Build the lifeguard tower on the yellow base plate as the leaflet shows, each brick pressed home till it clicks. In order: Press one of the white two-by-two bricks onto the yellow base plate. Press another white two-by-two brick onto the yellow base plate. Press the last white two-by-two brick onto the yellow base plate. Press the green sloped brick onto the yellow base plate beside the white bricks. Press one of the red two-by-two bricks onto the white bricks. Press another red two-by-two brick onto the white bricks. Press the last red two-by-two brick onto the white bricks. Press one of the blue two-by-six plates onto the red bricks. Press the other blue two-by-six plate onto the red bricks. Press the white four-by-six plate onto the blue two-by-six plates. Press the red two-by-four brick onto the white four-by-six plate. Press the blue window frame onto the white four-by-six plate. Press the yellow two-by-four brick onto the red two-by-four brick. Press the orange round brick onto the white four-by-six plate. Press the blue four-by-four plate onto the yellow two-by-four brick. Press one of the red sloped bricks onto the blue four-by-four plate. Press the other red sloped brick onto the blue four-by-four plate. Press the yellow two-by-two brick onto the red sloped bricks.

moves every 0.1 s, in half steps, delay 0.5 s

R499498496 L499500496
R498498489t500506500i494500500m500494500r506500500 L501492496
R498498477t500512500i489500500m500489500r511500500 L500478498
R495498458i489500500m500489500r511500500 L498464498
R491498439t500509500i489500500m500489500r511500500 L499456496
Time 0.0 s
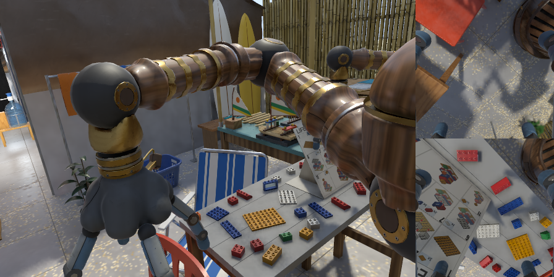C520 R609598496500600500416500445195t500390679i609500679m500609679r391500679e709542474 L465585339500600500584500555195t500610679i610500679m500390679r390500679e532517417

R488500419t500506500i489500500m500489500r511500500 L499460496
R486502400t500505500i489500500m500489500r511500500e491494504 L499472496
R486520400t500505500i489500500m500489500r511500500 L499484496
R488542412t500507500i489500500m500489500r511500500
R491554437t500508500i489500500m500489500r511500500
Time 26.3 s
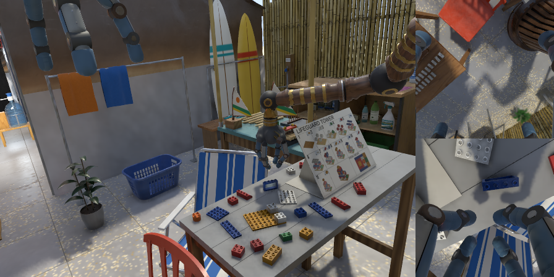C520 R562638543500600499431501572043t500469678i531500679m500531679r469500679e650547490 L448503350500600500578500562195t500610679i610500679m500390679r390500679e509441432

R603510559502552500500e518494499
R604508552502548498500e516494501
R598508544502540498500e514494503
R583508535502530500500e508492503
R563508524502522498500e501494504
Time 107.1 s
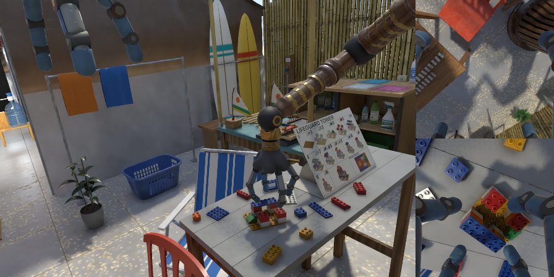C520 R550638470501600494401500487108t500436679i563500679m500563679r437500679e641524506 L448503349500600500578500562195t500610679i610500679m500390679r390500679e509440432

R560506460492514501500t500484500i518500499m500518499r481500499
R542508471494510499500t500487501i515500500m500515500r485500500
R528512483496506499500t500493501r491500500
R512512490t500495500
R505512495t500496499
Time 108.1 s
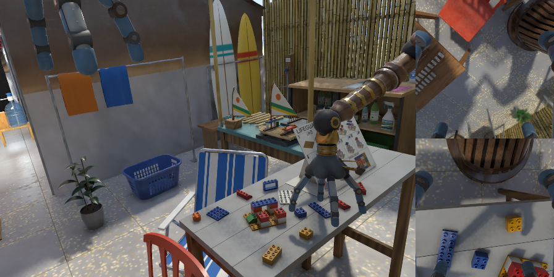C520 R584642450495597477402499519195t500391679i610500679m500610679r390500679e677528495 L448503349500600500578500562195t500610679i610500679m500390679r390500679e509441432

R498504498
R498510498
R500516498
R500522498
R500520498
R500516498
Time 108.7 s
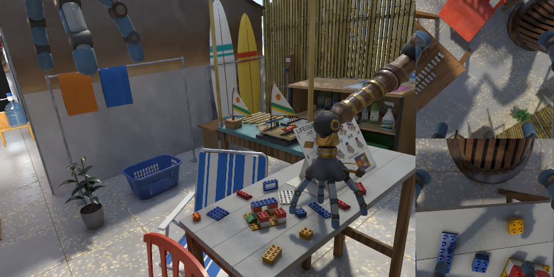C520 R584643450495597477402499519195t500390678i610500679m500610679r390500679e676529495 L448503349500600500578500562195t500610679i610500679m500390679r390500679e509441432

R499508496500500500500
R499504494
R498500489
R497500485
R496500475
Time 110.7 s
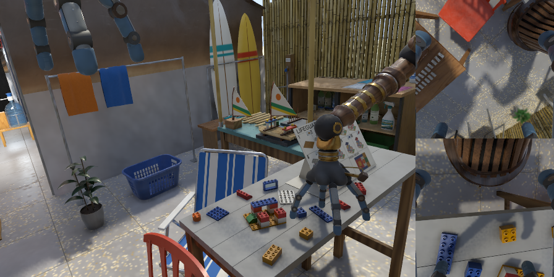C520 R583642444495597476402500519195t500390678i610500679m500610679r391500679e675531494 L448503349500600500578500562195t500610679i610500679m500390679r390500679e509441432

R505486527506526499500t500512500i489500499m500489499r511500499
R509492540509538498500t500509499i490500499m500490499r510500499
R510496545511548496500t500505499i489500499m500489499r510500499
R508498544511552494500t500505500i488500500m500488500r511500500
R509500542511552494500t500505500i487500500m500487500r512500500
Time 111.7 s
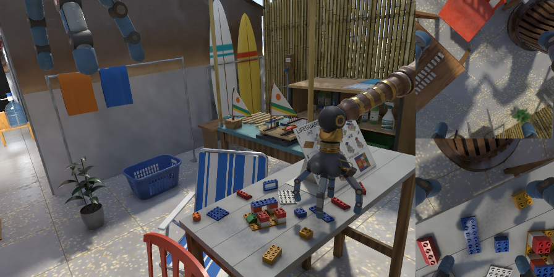C520 R586640458492599489422500563158t500408679i586500679m500586679r413500679e688535484 L448503349500600500578500562195t500610679i610500679m500390679r390500679e509441432

R502530513505530493500t500510500i490500500m500490500r512500500
R501524504503520494500t500510500i495500500m500495500r505500500
R500516500t500511500i496500500m500496500r505500500
R498512498502502500500t500512500r503500500
R500508498t500502500i494500499m500494499r507500499
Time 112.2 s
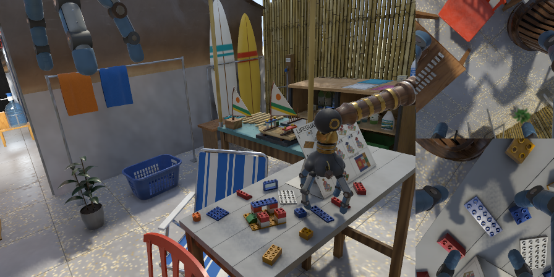C520 R587645469498600498458501591126t500421679i567500679m500567678r431500679e689545474 L448503350500600500578500562195t500610679i610500679m500390679r390500679e509441432

R501504496t500509499i483500497m500483497r518500497
Rt500503500i500500501m500500501r501500500
Rt500508499i495500499m500495499r505500499
Rt500500501i509500502m500509502r491500502
Rr494500501
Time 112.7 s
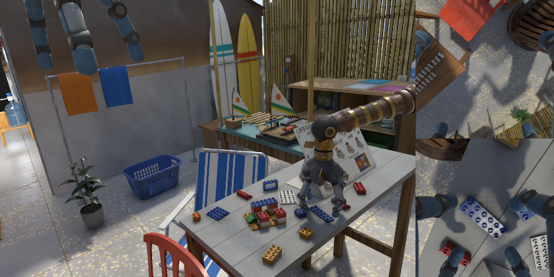C520 R587650470500600500467500594104t500436679i560500678m500560678r439500679e687549472 L448503349500600500578500562195t500610679i610500679m500390679r390500679e509441432

R500502498
R500512498t500499500i503500500
R501524496
R501524496
R500518498
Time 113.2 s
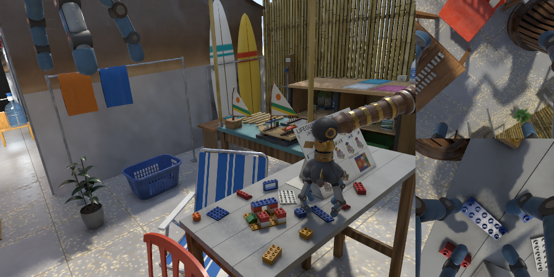C520 R587650470500600500467500594097t500441679i558500679m500558679r442500679e687549471 L448503349500600500578500562195t500610679i610500679m500390679r390500679e509441432

R498510498
R498506498
R500502498
hold
Rt500503500i497500500m500497500r503500500
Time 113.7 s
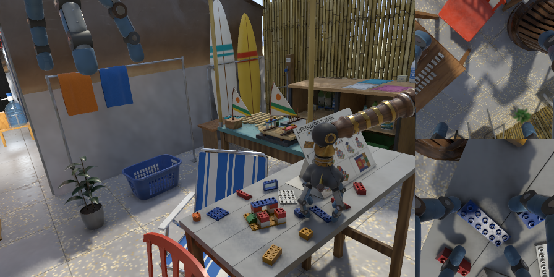C520 R588656469500600500467500594101t500440679i560500679m500560679r440500679e686551470 L448503349500600500578500562195t500610679i610500679m500390679r390500679e509441432

Rt500505500i495500500m500495500r505500500
Rt500505500m500495500
Rt500505500i495500500m500495500r505500500
Rt500505500i495500500m500495500r505500500
Rt500505500i495500500m500495500r505500500
Rt500500499i495500500m500499500r505500500
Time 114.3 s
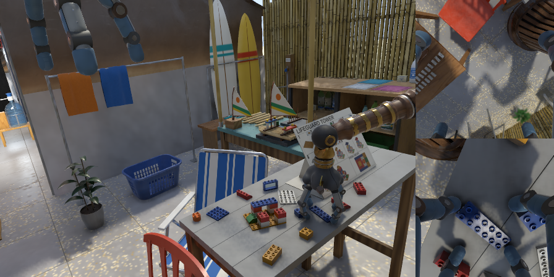C520 R588657470500600500467500594098t500441679i559500679m500559679r441500679e686551470 L448503349500600500578500562195t500610679i610500679m500390679r390500679e509441432

Rt500499500i495500500r505500500
Ri495500500r505500500
Ri495500500r505500500
Ri495500500r505500500
Ri495500500r505500500
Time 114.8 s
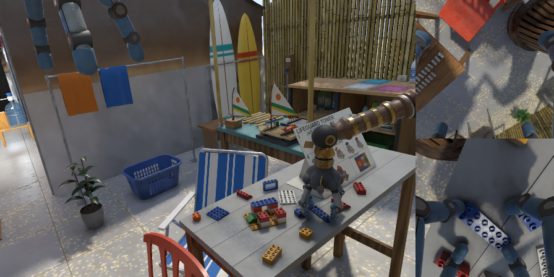C520 R588657470500600500467500594087t500447679i552500679m500553679r448500679e686551470 L448503349500600500578500562195t500610679i610500679m500390679r390500679e509441432

Ri495500500r505500500
Ri495500500r505500500
Ri495500500r505500500
Ri495500500r505500500
Ri495500500r505500500
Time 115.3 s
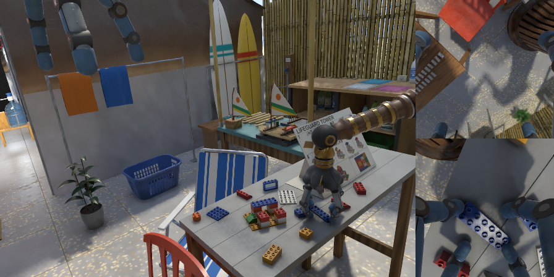C520 R588657470500600500467500594088t500446679i545500679m500554679r456500679e686551470 L448503349500600500578500562195t500610679i610500679m500390679r390500679e509441432

Ri495500500r505500500
Ri495500500r505500500
Ri495500500r505500500
Ri495500500r505500500
Ri495500500r505500500
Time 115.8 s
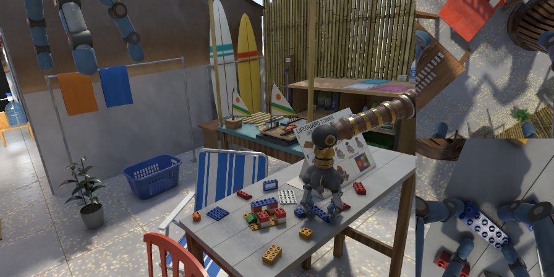C520 R588657470500600500467500594088t500446679i538500679m500554679r463500679e686551470 L448503349500600500578500562195t500610679i610500679m500390679r390500679e509441432

Ri495500500r505500500
Ri495500500r505500500
Ri495500500r505500500
Ri495500500r506500500
Ri495500500r506500500
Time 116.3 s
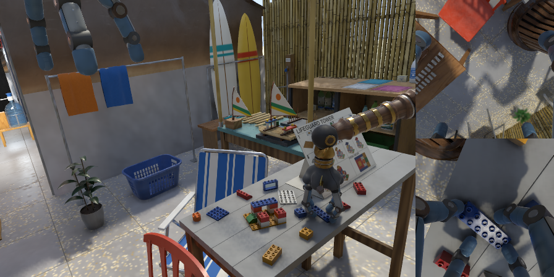C520 R588657470500600500467500594088t500446679i531500679m500554679r470500679e686551470 L448503349500600500578500562195t500610679i610500679m500390679r390500679e509441432

Ri494500500r506500500
Ri494500500r506500500
Rt500502499i498500498m500497499r503500498
Rt500505499i494500496m500492498r507500496
Rt500506499i492500495m500491498r508500495
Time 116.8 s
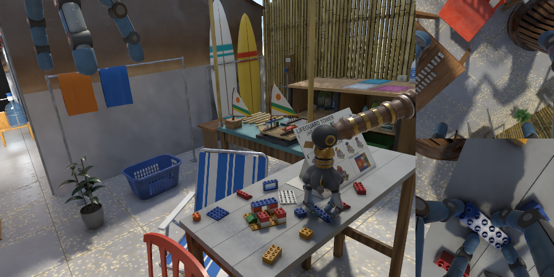C520 R588657470500600500467500594088t500446679i524500679m500554679r477500679e686551470 L448503349500600500578500562195t500610679i610500679m500390679r390500679e509441432

Rt500505499i493500497
Rt500504499i494500498m500493499r507500497
Rt500504499i493500497m500493499r508500496
Rt500505499i492500496m500492498r509500495
Rt500505499i491500495m500491498r510500495
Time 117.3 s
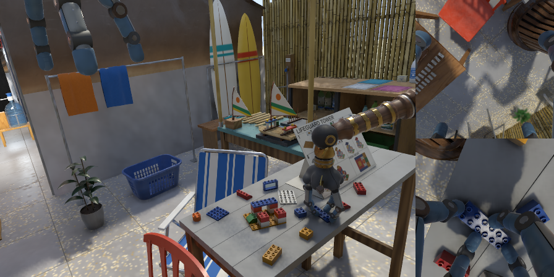C520 R588656470500600500467500594083t500448678i520500678m500551678r481500679e686551470 L448503349500600500578500562195t500610679i610500679m500390679r390500679e509441432

R501500496i490500495
R501488496500498500500
R498472498500494500500t500504499
R488450498500478500500m500491497r511500494
R475436493500460500500
R457442492500448498500
R441454491500440498500e427466576
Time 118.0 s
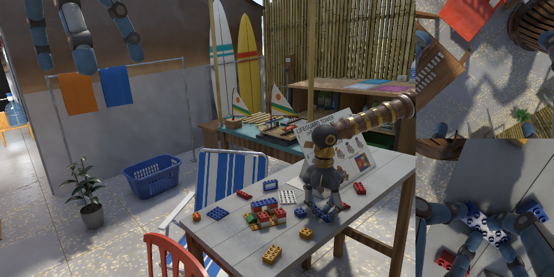C520 R588655469500600500466500594076t500452678i518499678m500548678r482500678e686551471 L448503350500600500578500562195t500610679i610500679m500390679r390500679e509441432

R433470488500438500500e416468572
R431482489500438500500
R433490488500438500500
R433492488500438500500
R431496487500438500500
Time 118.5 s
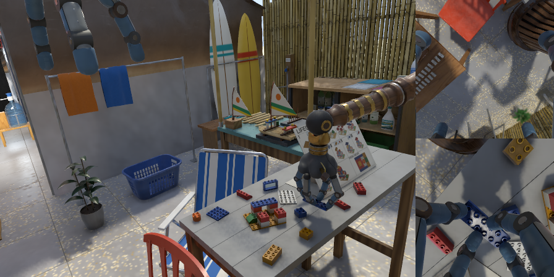C520 R579641468500600500432500574076t500452678i518499678m500548678r482499678e677542485 L448503349500600500578500562195t500610679i610500679m500390679r390500679e509441432

R427498489500438502500
R425502486498442502500
R429502489500448500500
R443502490500462502500e425482513
R459502492500476502500e448488507
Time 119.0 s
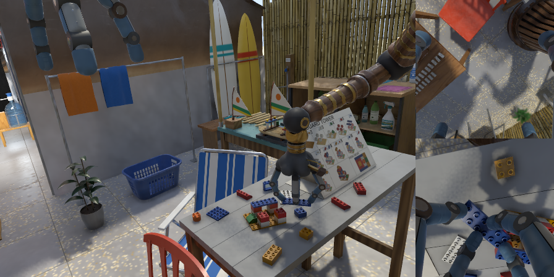C520 R560639466501600501402501522076t500452678i518499678m500548678r482499678e652535499 L448503349500600500578500562195t500610679i610500679m500390679r390500679e509441432

R478506496500486502500
R492510497
R500510498
R502508498
hold
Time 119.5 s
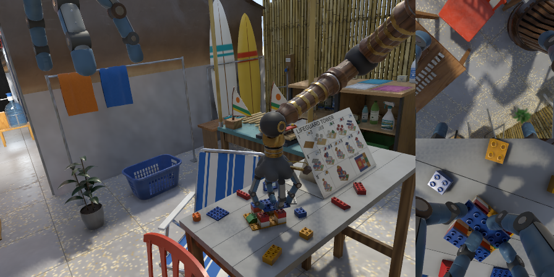C520 R542640463500600500402500480076t500452678i518499678m500548678r482499678e630530503 L448503349500600500578500562195t500610679i610500679m500390679r390500679e509441432

hold
hold
R498500498
R496504497
R498506498
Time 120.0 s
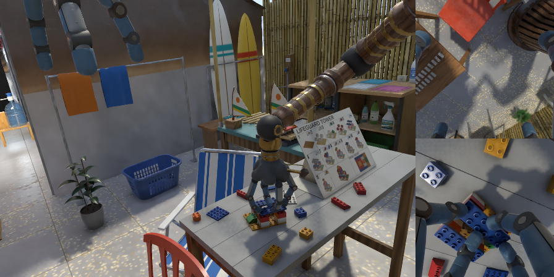C520 R541642463500600500403500477076t500452678i518499678m500548678r482499678e629531503 L448503349500600500578500562195t500610679i610500679m500390679r390500679e509441432

R500508498
R500510498
R500512498
R500518498
R502522498
R502522498
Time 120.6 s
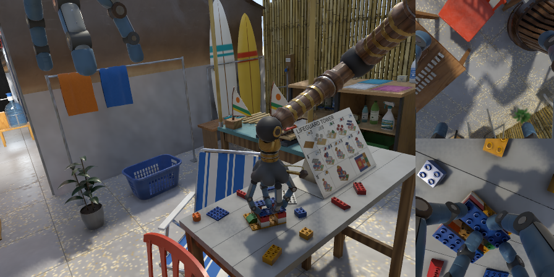C520 R541644463500600500403500477076t500452678i518499678m500548678r482499678e628532502 L448503349500600500578500562195t500610679i610500679m500390679r390500679e509441432

hold
hold
R500508498t500511497i482502490m500483495r519501490
R500500498t500514495i478502486m500478492r523501486
R500496498t500509497i491502492m500484495r510501492
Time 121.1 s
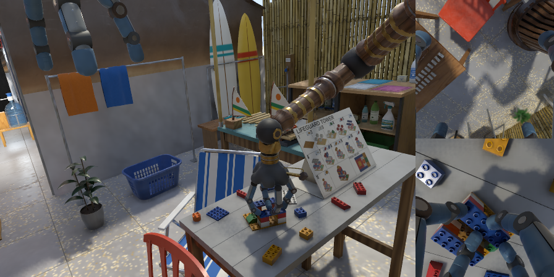C520 R541645463500600500403500478076t500452678i518498678m500547678r482499678e628533502 L448503349500600500578500562195t500610679i610500679m500390679r390500679e509441432

R500494498t500500499i516501499m500497499r483501499
R501488496t500494501i532501501m500506501r465501501
R503482496t500492502i535500504m500508501r465501502
R502476498i527500503r473500502
R505472507500502500500t500501501i509500501m500501501r492500501
R521478530500508500500t500498500i507500500m500503500r493500500
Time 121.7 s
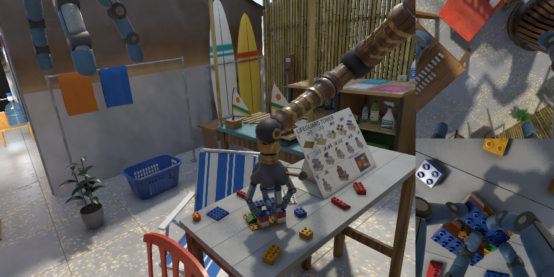C520 R540645463500600500403500478075t500452677i517500675m500547678r482499676e628533502 L448503350500600500578500562195t500610679i610500679m500390679r390500679e509441432

R540488558500512500500t500494500i508500500m500506500r492500500e547476513
R554494581500518500500m500507500e563472511
R562498595500524500500e574476507
R567504600500528500500e575482501
R566510595500528498500
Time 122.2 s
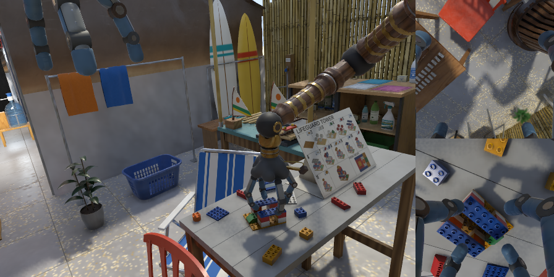C520 R542639466500600500402500480087t500447679i553500679m500553679r447500679e632530504 L448503349500600500578500562195t500610679i610500679m500390679r390500679e509441432

R556520583500524498500
R541532564500518500500
R526536537502512500500
R513534517502508500500
R503526505
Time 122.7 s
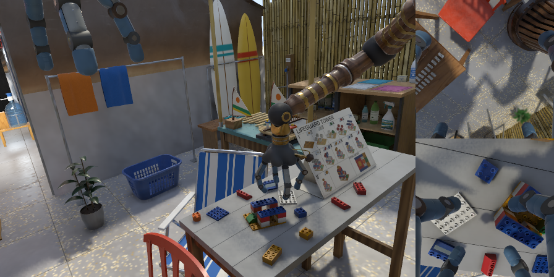C520 R559640491500600500400500503100t500440679i560500679m500560679r439500679e652524505 L448503349500600500578500562195t500610679i610500679m500390679r390500679e509441432

R500516498
R499510496
R500506498
R500502498
hold
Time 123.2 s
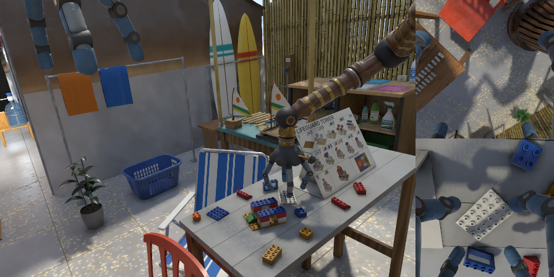C520 R565649502500600499401500513101t500440679i560500679m500560679r439500679e657528502 L448503350500600500578500562195t500610679i610500679m500390679r390500679e509441432

hold
hold
R500512498e486504501
R500524498
R499524496
R499518496
